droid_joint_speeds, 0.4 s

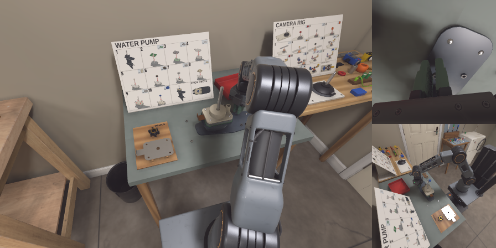R joints 26 33 88 0 59 -148, 515 -221 39, 0 0 -100, -85 -53 0, 9. Torso joints 424. Base. Head -14 49. Camera 16 147 590, 64 -16 -75, -25 -97 0

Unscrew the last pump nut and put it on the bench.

[0.01, 0.05, 0.04, 0.01, -0.10, 0.00, 1.00, -0.001, 0.000, 0.000, 0.000, 0.00, 0.00]
